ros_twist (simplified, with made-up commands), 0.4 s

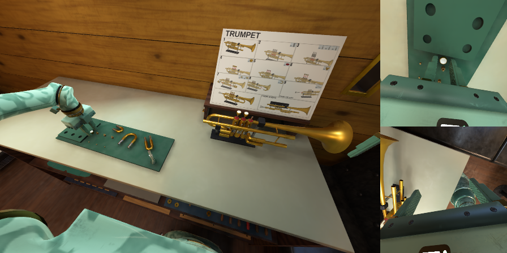R 360 -360 240, -1 0 -100, -87 -50 1, 110. L 423 595 28, 0 0 -100, 100 -4 0, 27. Base. Head 15 48. Camera 145 20 525, 65 17 -74, 26 -97 0

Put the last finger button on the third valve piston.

right_twist: {linear: {x: 0.000, y: 0.000, z: 0.000}, angular: {x: 0.00, y: 0.00, z: 0.00}}
right_gripper: {position: 0.110}
left_twist: {linear: {x: -0.002, y: 0.000, z: -0.003}, angular: {x: 0.00, y: 0.00, z: 0.00}}
left_gripper: {position: 0.010}
cmd_vel: {linear: {x: 0.000, y: 0.000}, angular: {z: 0.000}}
head: {pan: 0.00, tilt: 0.00}
